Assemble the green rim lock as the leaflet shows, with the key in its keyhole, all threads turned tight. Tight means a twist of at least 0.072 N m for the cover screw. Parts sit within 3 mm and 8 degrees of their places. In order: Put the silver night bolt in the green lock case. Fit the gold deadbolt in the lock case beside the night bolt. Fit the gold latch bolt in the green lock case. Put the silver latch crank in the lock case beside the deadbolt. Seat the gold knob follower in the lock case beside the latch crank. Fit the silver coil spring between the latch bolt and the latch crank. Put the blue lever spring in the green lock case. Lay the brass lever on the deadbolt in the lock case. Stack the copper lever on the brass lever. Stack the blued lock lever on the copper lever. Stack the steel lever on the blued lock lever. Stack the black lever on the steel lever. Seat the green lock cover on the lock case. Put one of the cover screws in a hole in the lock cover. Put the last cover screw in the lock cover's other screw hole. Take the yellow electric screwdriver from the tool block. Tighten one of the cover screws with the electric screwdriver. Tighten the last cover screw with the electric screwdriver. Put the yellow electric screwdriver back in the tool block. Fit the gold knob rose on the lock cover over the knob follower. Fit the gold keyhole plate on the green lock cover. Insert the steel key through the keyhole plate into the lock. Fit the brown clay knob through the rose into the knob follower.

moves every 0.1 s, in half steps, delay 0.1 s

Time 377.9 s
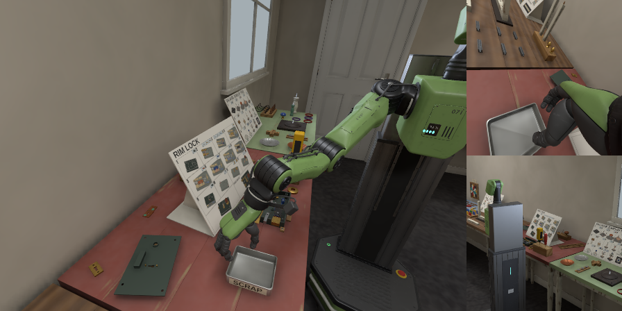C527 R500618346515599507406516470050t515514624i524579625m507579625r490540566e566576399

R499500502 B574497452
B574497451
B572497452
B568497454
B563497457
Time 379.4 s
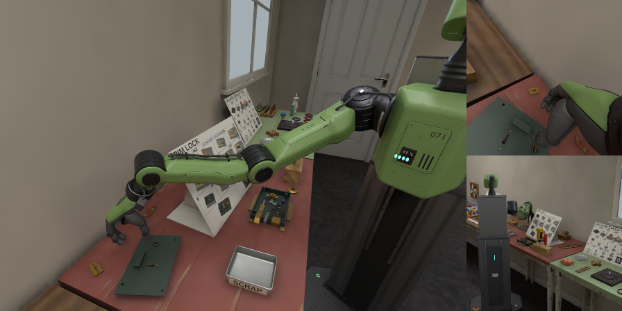C527 R436618353516599501401516501050t515514624i524579625m507579625r490540566e518576384

hold
hold
hold
hold
hold
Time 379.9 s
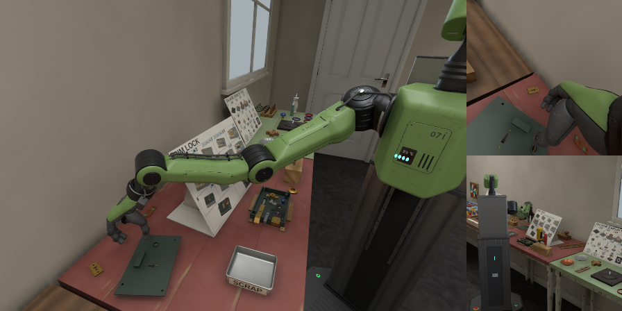C527 R435618354517599501401516501050t515514624i524579625m507579625r490540566e518576384

hold
R503512490498502499500 B500500500
R506526478497502498500
R508544470496500495500
R508552470496498495500
R505548482498498496500
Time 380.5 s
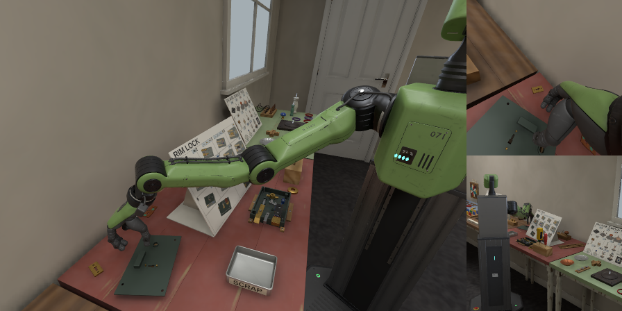C527 R437624350519598499402519501050t515514624i524579625m507579625r490540566e519575381

R502534492
R500520500
R500512500
R500506500
hold
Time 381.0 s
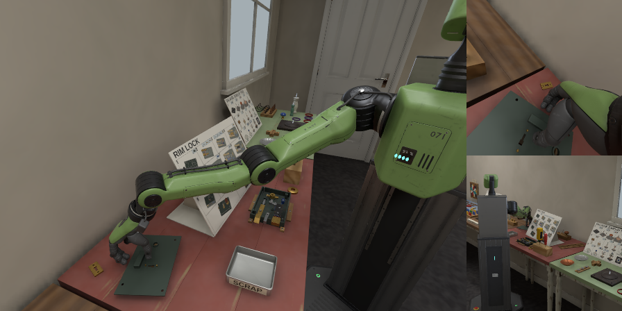C527 R437631348520598498402520500050t515514624i524579625m507579625r490540566e519575380

hold
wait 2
Rt500505500i500495500m500495500
hold
Rt500505500i500495500m500495500
Rt500504500i500496500m500495500
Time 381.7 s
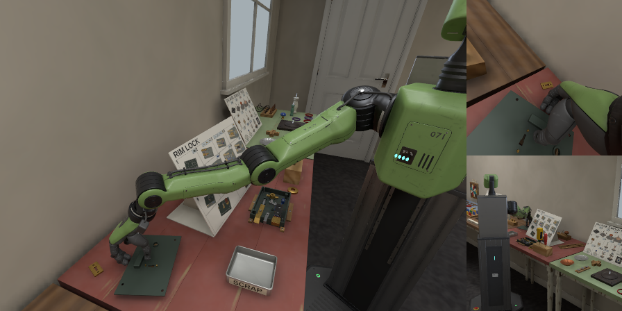C527 R437631348520598498402520500040t515519624i523574625m506574625r490540566e519575380

Rt500504500i500496500m500495500
Rt500504500i500496500m500495500
Rt500504500i500498500m499500500
Rt500504499m500498499
Rt501514497i499494499m500493498r500500498
Rt502522494i499489497m500488496r500500497
Rt502524493i499487497m499487496r500500497
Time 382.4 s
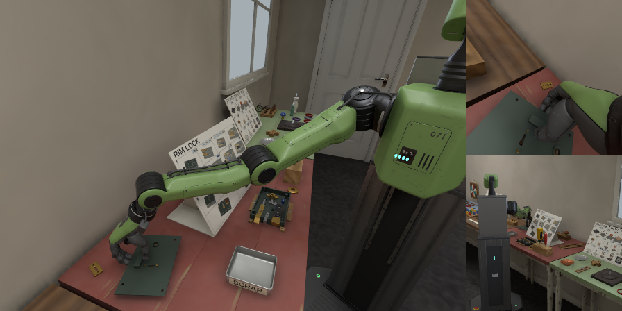C527 R437631348520598498402520500033t515523624i523571625m507571625r490540565e519575380

R500494500t502525493i499487497m499486496r500500497
R501488498r500500497
R501478498m500487496r500500497
R501470498t502526492r500500497
R500466500
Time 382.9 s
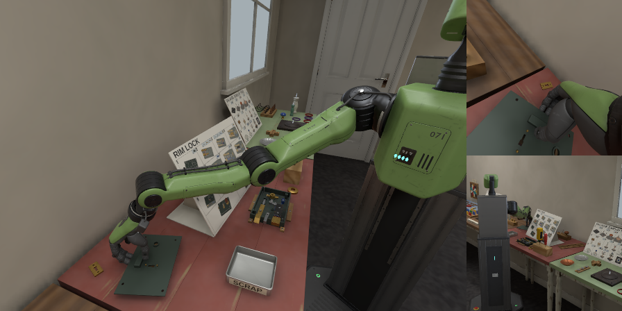C527 R437629348520598499402520501032t515523625i524569625m506569625r490540560e519576380

R500470500r500501497
hold
R501490498
Rr500501499
hold
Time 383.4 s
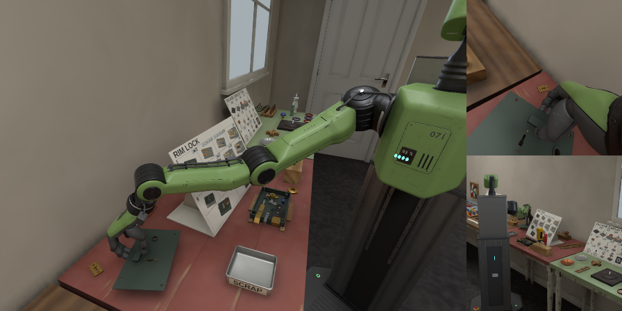C527 R437625348519598499402519501032t515523624i524569625m507569625r490542556e519575381

hold
hold
R501494498
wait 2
R501496498
hold
R501494498
R501490498
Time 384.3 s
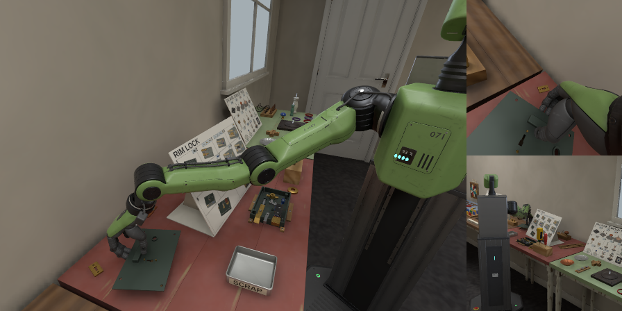C527 R437625348519598499402519501032t515523624i524569625m507569625r490542556e519575380

R501486498
R501482498
R503480499499500497500
R512478495500500496500
R526476492501502494500
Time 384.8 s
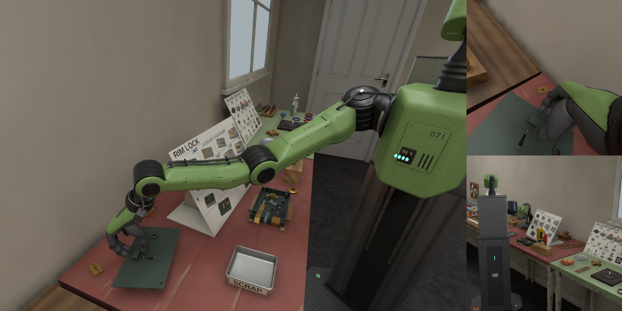C527 R438622348520598499402520501032t515523624i524569625m507569625r490542556e519575380

R552480481501504491500
R573484477499508490500
R586484475499508490500
R587480481498508492500
R587478485497506494500
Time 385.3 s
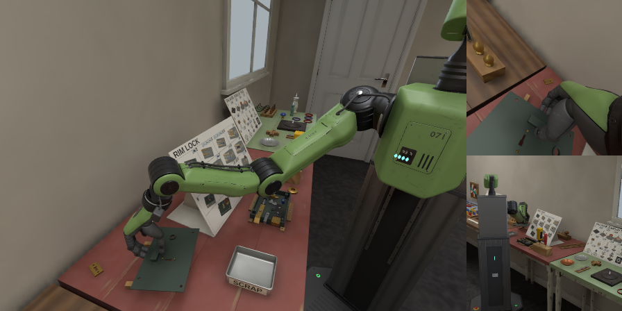C527 R458617343526597497404526507032t515523624i524569625m507569625r490542556e526588381

R587478492496506495500
R585480496496506495500
R580480497496504495500
R563484499498504496500
R547488499498502496500
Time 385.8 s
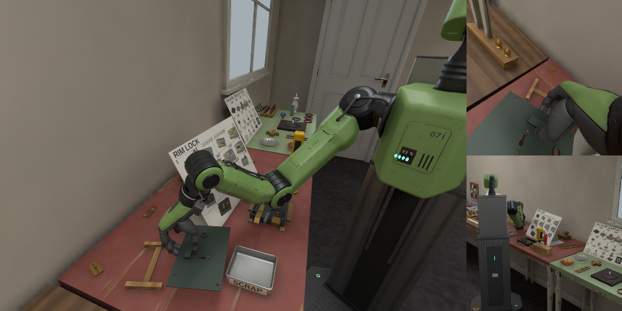C527 R475613343527596493404527510032t515523624i524569625m507570625r490542556e535599385

R524492498
R509496496499500497500
hold
R502496497
hold
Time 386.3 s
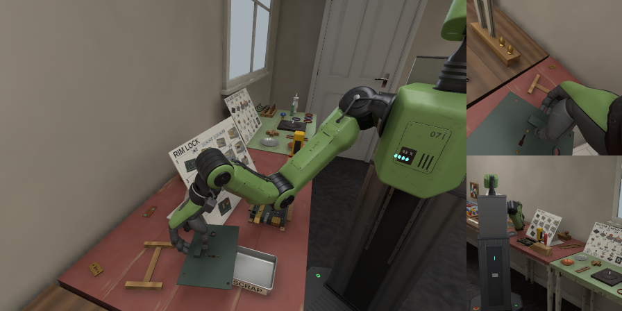C527 R478613343527596492405528510032t515523624i524569625m507570625r490542556e536600385

hold
B494500498
B482500495
B469500491
B457501486
B447501482
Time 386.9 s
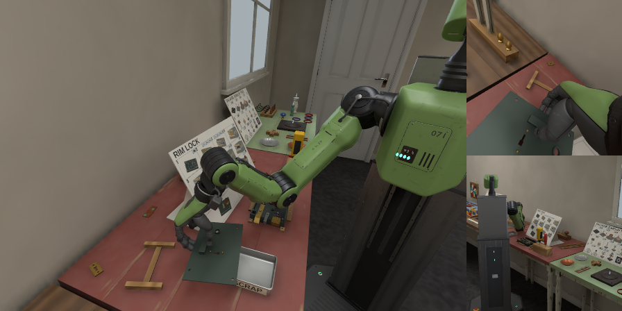C527 R486613353527596492405528512031t515523624i524569625m507569625r490542556e544600394

R504496498498500499500 B439501481
B434501481
R504494498 B432501480
B432501480
B436501482
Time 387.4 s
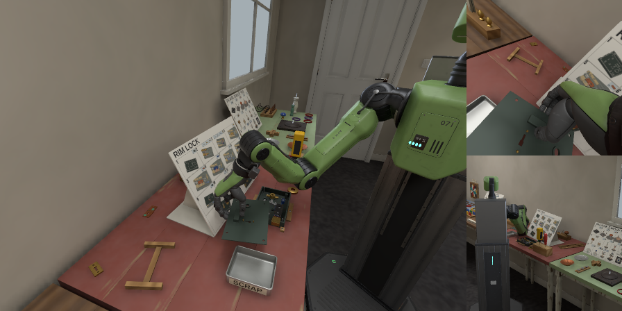C527 R511613383526596490406528519032t515523624i524569625m507570625r490542556e572600420

B442501483
B451501486
B461501489
B473501493
B486500498
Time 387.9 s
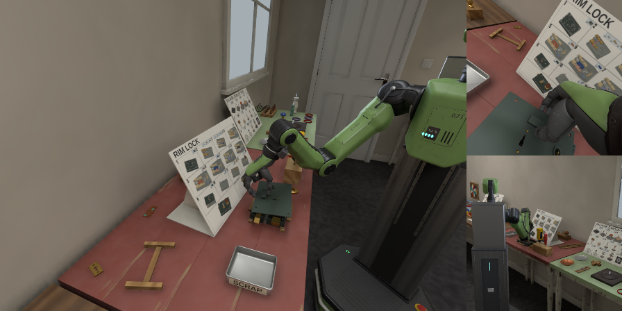C527 R528613404526596489407528523031t515523624i524569625m507570625r490542556e592600438

hold
hold
hold
hold
hold
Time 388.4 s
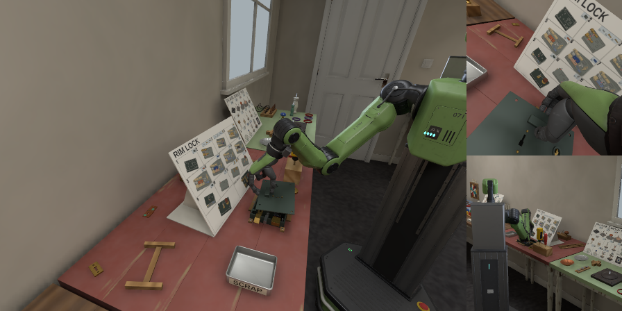C527 R530613404526596489407528523031t515523624i524569625m507570625r490542556e592600438

hold
hold
R501504514502504501500
R504514530502508504500
R502528545503514506500
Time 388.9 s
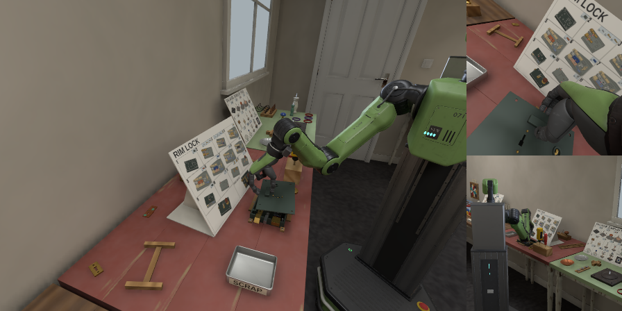C527 R530614406525596489407527525032t515523624i524569625m507569625r490542556e593601441

R497536549502516508500
R497540533501512505500
R500538512
R503526499
R502520497500500500500t502515495i499493499m499490497r500501500
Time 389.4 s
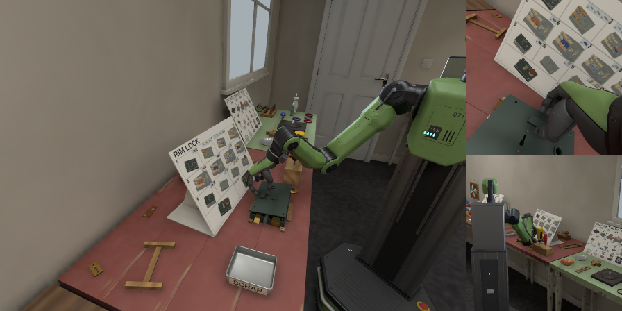C527 R529624414519598488408522533000t517546618i523558622m506558622r490542556e598606448

Ri500495499
Rt498486507i501503503m500502504r500498510
R500500500500500500500t498487507i501502502m501502504
Rt498489506i501500502m501501503
Rt499496503i500496500m500497501
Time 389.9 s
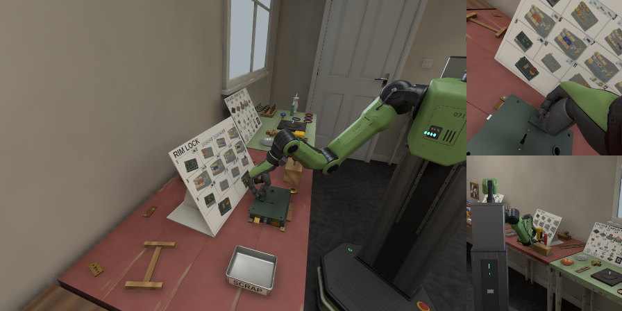C527 R529624414518598488408521533002t516541622i523560625m506557625r490540565e598606448

Rt499499502i500495500m500495500
Rt499500502i500495500m500495500
Rt499501501i500495500m500496500
Rt500499500i500498499m500499499
Rt500504498i499498499m500497498r500500499
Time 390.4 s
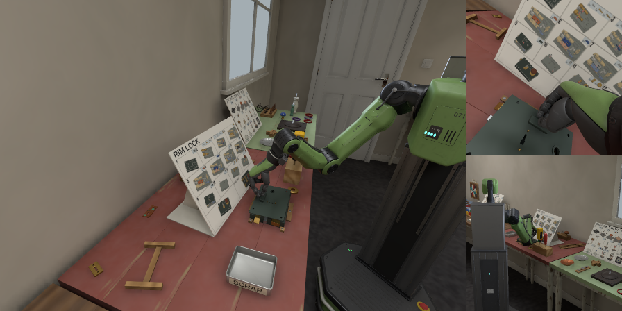C527 R529623414518598488408521533000t515542624i524553625m506553626r490540566e598606448

Rt500506498i499497499m500495498r500500498
Rr500500497
hold
hold
hold
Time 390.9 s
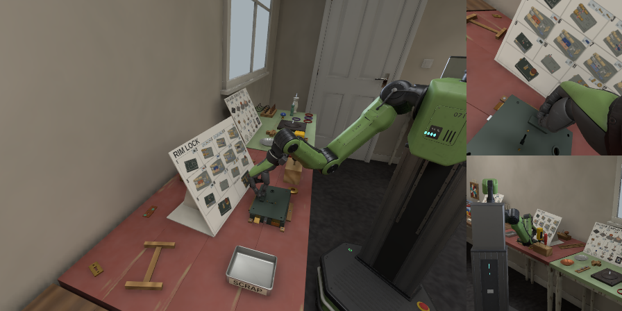C527 R529623414518598488408521533000t515542624i523552625m507552625r490540563e598606448

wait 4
R500500500500500500500
hold
Rm499496498r500501499
Rt500506498i499497499m499496498
Rt501508498i499496499m499495498
R500504500t501505498i500498499m500498498
R502508501501500498500t500493500i501509501m500509500r500499501
R504510500t500479501i501517501m500518501r500499503
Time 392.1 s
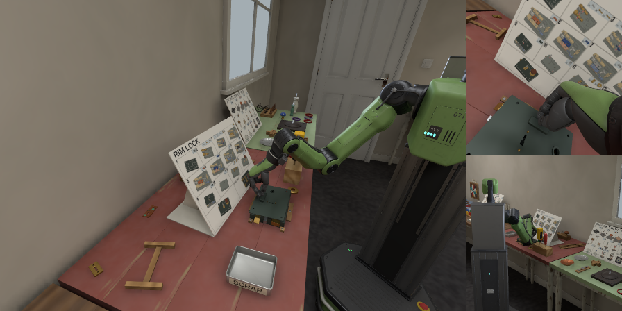C527 R528623414518598488408521533000t515543624i524552625m506551625r490541562e598606448

Rt499473501i502526501m501522501r500499504
Rt499471501i499518499m500519500
Rt500483500i499510499
Rt500495500m499506500
hold
